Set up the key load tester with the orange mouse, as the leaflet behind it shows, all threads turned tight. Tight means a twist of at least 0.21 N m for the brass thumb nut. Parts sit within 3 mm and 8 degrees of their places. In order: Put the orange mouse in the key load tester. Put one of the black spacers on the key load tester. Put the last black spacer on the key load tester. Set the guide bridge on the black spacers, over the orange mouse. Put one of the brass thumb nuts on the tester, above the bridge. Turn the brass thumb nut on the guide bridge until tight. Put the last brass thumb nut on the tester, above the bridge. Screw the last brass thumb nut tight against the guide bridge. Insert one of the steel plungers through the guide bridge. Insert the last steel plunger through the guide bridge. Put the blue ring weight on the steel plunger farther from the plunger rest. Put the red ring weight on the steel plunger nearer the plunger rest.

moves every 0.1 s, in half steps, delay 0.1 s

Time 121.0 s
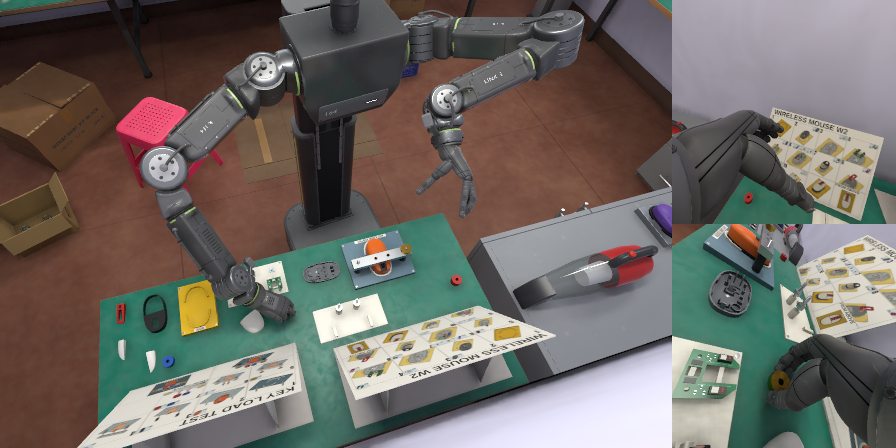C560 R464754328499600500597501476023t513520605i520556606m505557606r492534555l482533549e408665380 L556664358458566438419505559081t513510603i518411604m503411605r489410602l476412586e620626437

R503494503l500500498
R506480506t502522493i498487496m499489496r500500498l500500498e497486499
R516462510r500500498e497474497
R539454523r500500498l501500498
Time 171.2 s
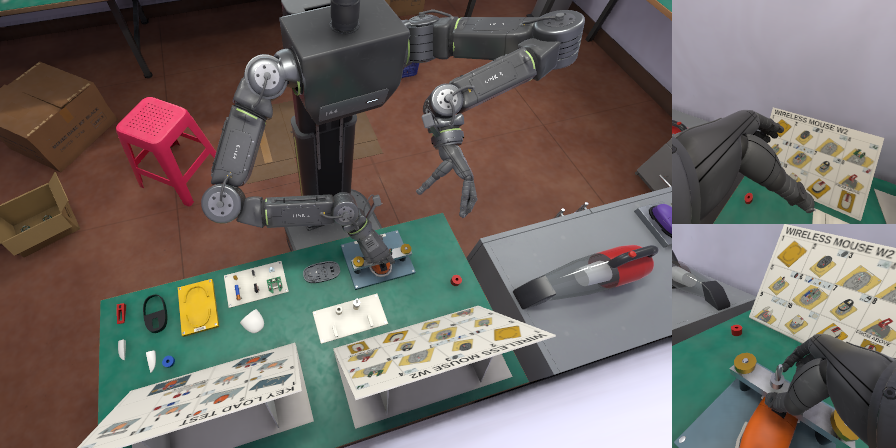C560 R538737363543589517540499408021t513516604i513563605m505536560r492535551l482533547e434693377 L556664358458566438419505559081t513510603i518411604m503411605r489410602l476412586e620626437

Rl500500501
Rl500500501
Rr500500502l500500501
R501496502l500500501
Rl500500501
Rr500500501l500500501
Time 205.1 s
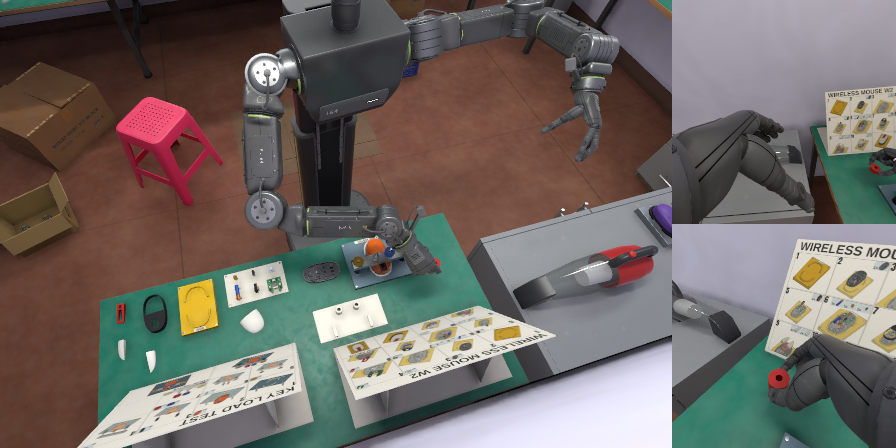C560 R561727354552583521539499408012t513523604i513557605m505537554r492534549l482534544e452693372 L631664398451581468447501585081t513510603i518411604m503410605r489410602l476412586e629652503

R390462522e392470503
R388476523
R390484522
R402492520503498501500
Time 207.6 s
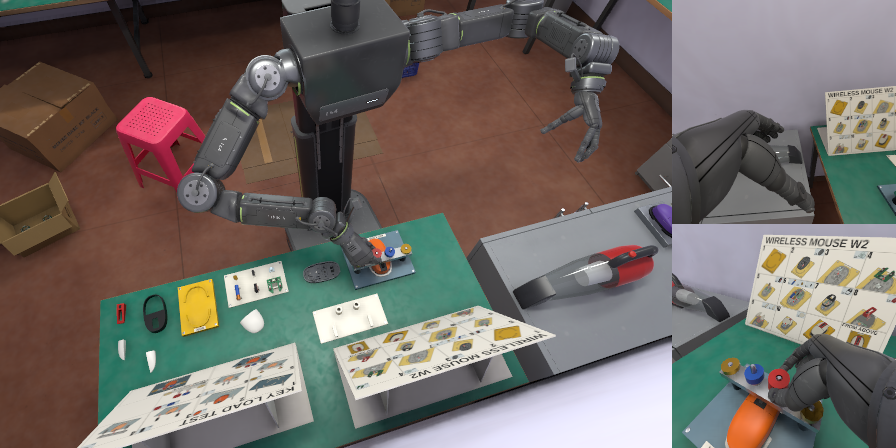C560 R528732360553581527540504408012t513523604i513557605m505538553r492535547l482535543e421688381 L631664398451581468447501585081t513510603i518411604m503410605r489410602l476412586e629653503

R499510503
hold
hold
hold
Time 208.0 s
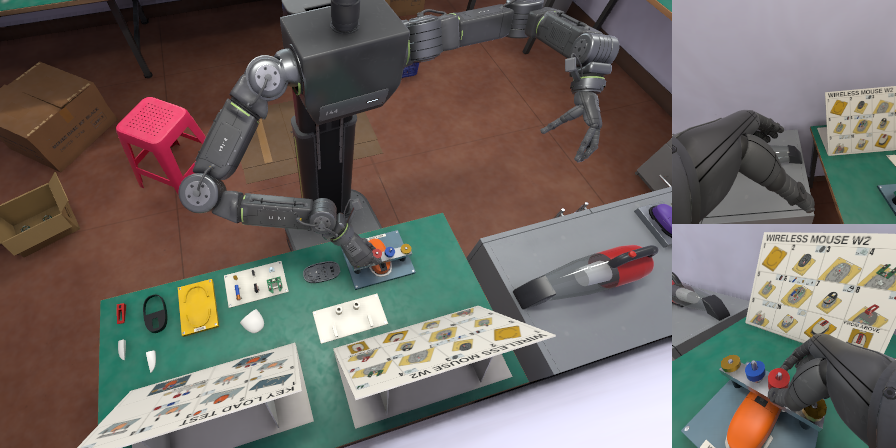C560 R528733361553581527540504408012t513523604i513557605m505538553r492535547l482535543e421689381 L631664398451581468447501585081t513510603i518411604m503410605r489410602l476412586e629653503

R498498501
hold
hold
hold
Rt501507498i500493498r500501500
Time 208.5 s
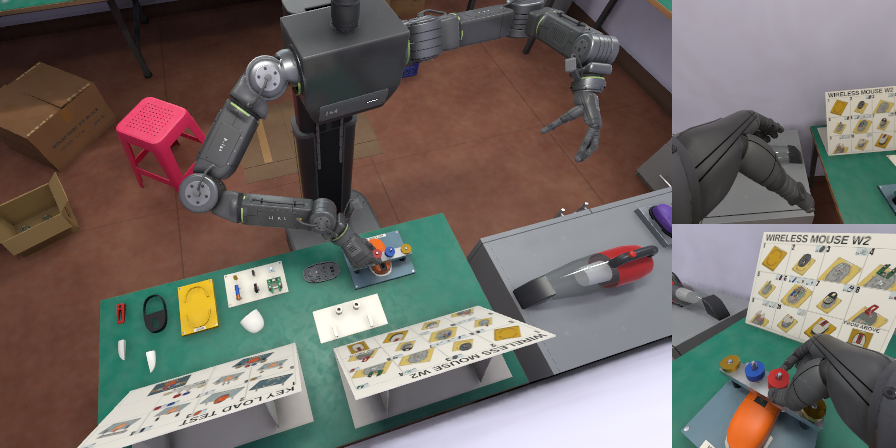C560 R528733360553581527540504408012t513523604i513557605m505538553r492535547l482535543e421689381 L631664398451581468447501585081t513510603i518411604m503410605r489410602l476412586e629653503

R498502501t500503499i500497499
R496504501t500499500i500501500r500499500
Rt500499500r500499500
Rt500498500i500502500
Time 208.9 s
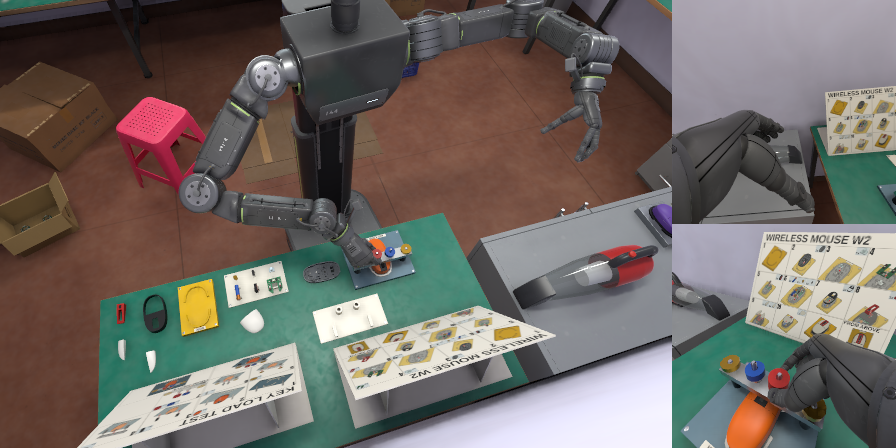C560 R528733360553581527540504408014t513522604i513559605m505538553r492535548l482535543e421689381 L631664398451581468447501585081t513510603i518411604m503410605r489410602l476412586e629653503

Rt500498500i500502500
Rt500495500i500505500
Rt500490500i500509500m500499504r500499502l500499503
Ri500507500m500498506r500499505
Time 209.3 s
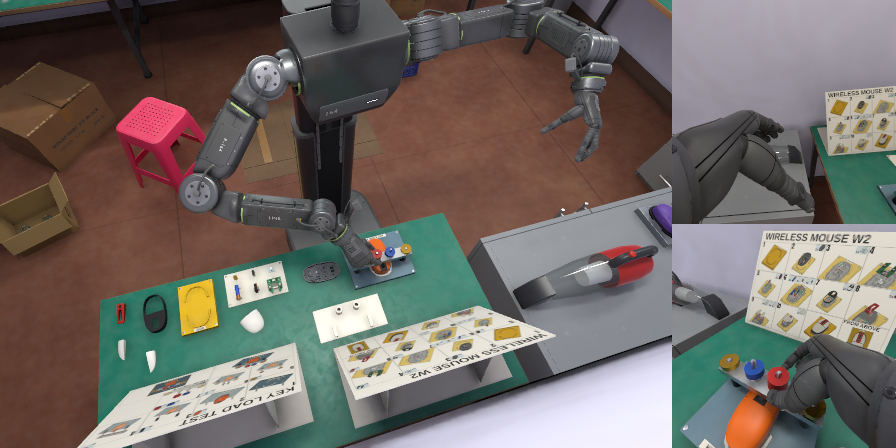C560 R528733360553581527540504408019t513518604i513562605m505538553r492534548l482535543e421689381 L631664398451581468447501585081t513510603i518411604m503410605r489410602l476412586e629653503

Rm500499507r500500504l501498503
Rm500500505r500500503l501498503
Rm500501504r500500502
hold
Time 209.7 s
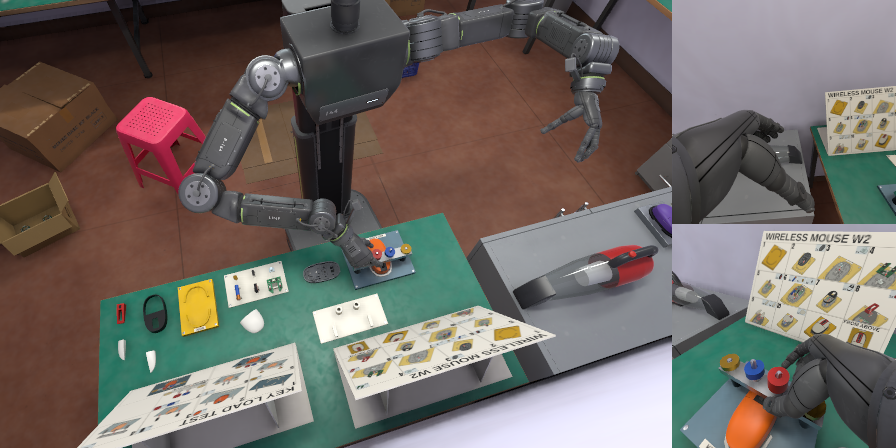C560 R528733360553581527540504408029t513511604i513568605m505536560r492534552l482532548e421689381 L631664398451581468447501585081t513510603i518411604m503410605r489410602l476412586e629653503

Rr500500502l500500501
hold
R498498501
R498496501r500500501l500501501
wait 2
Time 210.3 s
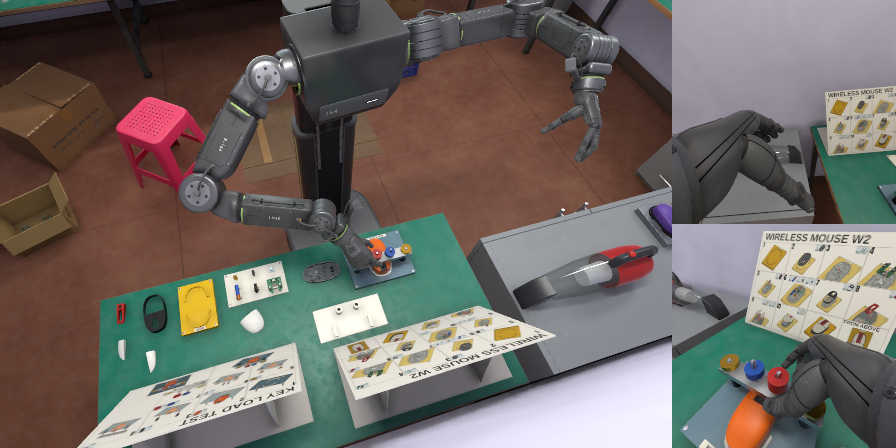C560 R528733360553581527540504408029t513511604i513568605m505537562r492533555l482533550e421689381 L631664398451581468447501585081t513510603i518411604m503410605r489410602l476412586e629653503

hold
hold
hold
R499500503
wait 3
R489484497
R475468493
R456454493
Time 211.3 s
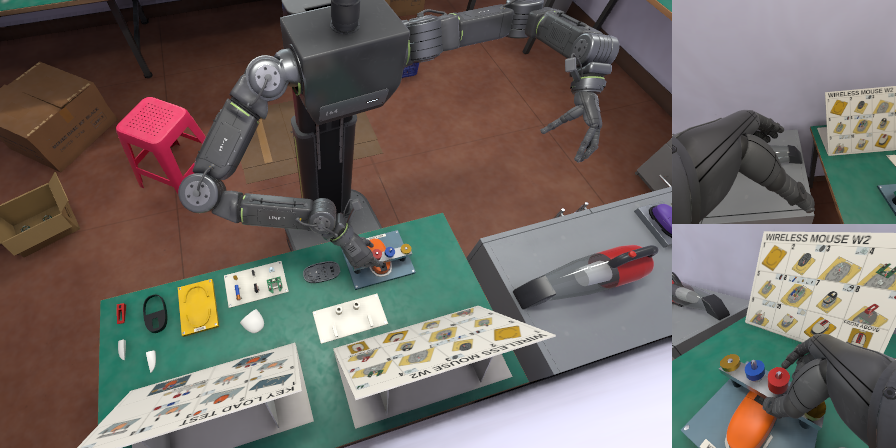C560 R527731360553581527540504408029t513511604i513568605m505537562r492533555l482533550e419687381 L631664398451581468447501585081t513510603i518411604m503410605r489410602l476412586e629653503

R440446496
R425442501
R413440504
R407438504
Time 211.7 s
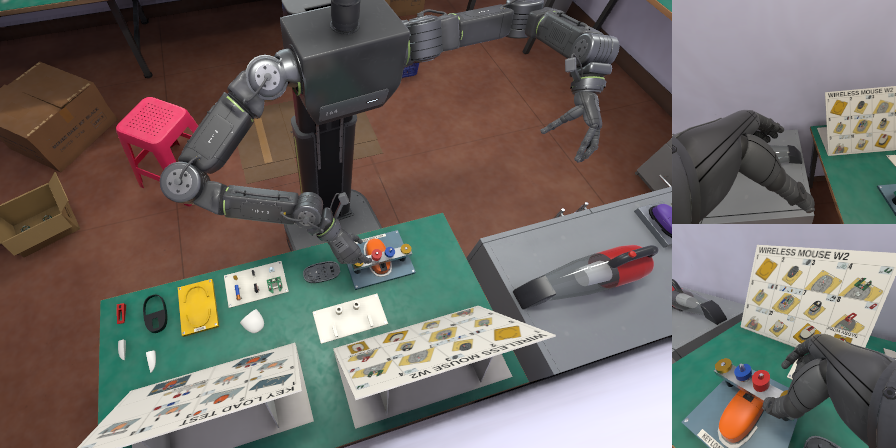C560 R516722359553581526539504408029t513511604i513568605m505537562r492533555l482533550e408676385 L631664398451581468447501585081t513510603i518411604m503410605r489410602l476412586e629653503

R405436505
R405436505
R411440505
R440458504
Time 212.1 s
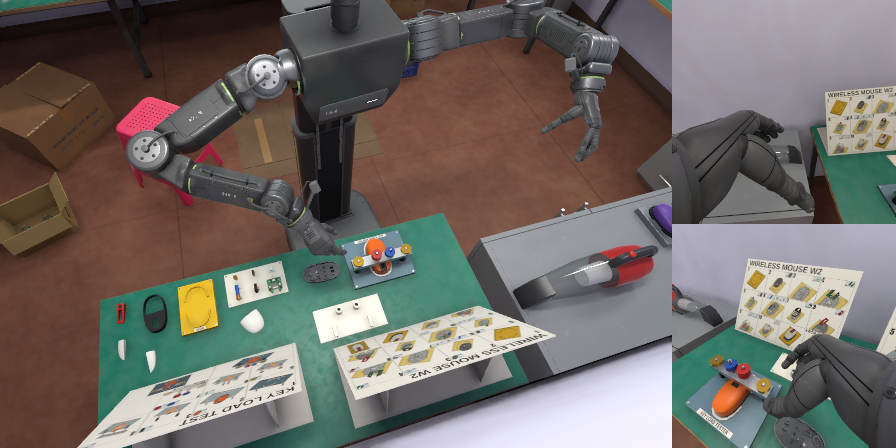C560 R499710360553581526539504408029t513511604i513568605m505537562r492533555l482533550e395660395 L631664398451581468447501585081t513510603i518411604m503410605r489410602l476412586e629653503

R471480503 L499500503
hold
hold
hold
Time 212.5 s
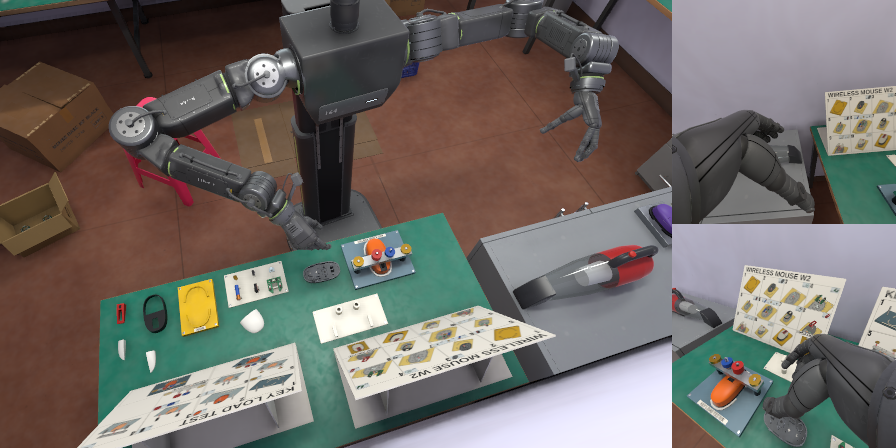C560 R494707360553581527540504408029t513511604i513568605m505537562r492533555l482533550e393656398 L631664398451581468447501585081t513510603i518411604m503410605r489410602l476412586e629653502

hold
hold
hold
hold
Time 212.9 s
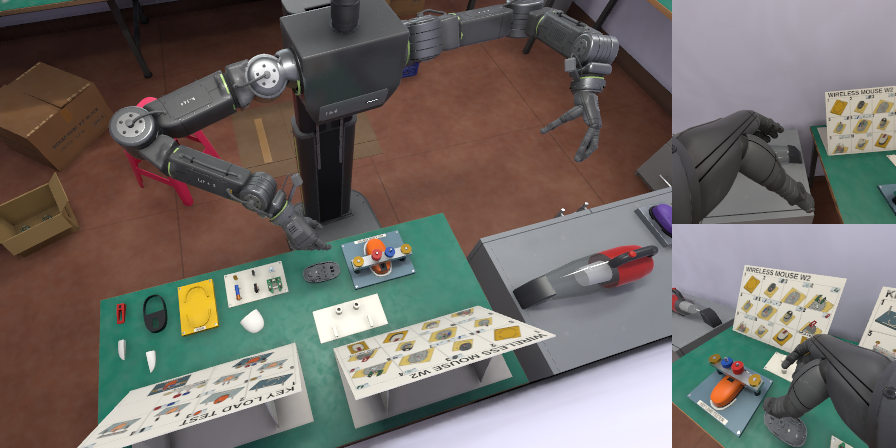C560 R494707360553581527540504408029t513511604i513568605m505537562r492533555l482533550e392656398 L631664398451581468447501585081t513510603i518411604m503410605r489410602l476412586e629653503

hold
hold
hold
hold
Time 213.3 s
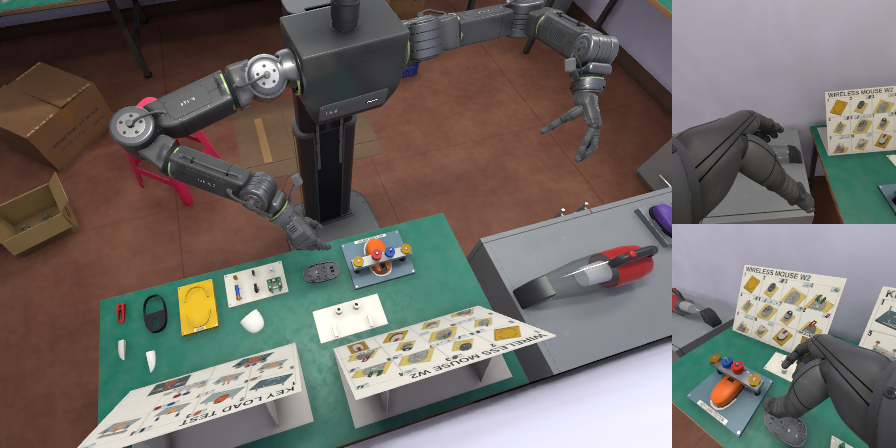C560 R494707360553581527540504408029t513511604i513568605m505537562r492533555l482533550e393656398 L631664398451581468447501585081t513510603i518411604m503410605r489410602l476412586e629653503

hold
hold
hold
hold
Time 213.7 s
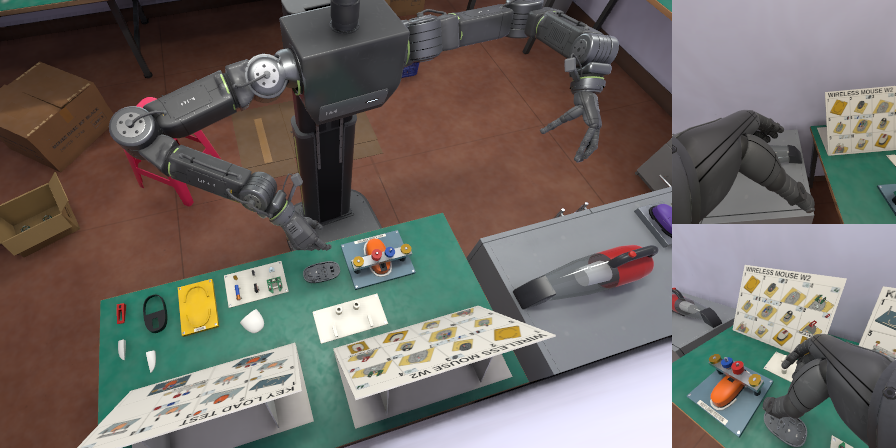C560 R494707360553581527540504408029t513511604i513568605m505537562r492533555l482533550e393656398 L631664398451581468447501585081t513510603i518411604m503410605r489410602l476412586e629653503

done
